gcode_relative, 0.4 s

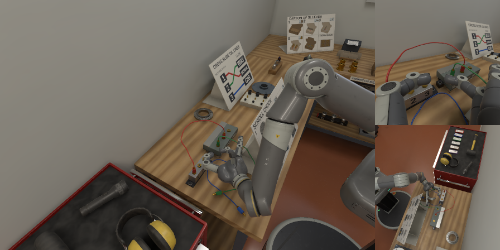R 568 311 110, 95 -25 -16, -26 -97 0, 28, tips 0 -26 157, 30 119 162, 0 25 160, -30 119 162. Camera 156 743 783, 61 -44 -66, -61 -79 -4

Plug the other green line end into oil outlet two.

G91 G1 X-60.0 Y46.3 Z4.2 A1.8 B14.8 C19.2 S26.6
M100 (index) 0.0 0.9 -1.1
M100 (ring) 0.0 1.0 -0.9
